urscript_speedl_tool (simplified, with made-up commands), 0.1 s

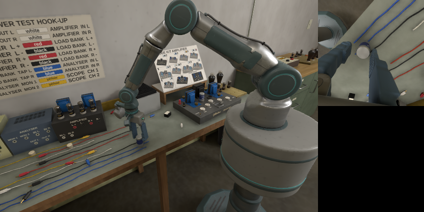R -159 543 668, 0 100 0, -87 0 49, 50. Base. Camera 589, -3 49 87, 100 7 0

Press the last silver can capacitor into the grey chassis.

speedl(in_tool([0.001, -0.011, 0.064, 0.00, 0.00, 0.00]), a=5)
rq_move(113)
set_base([0.000, 0.000, 0.00])
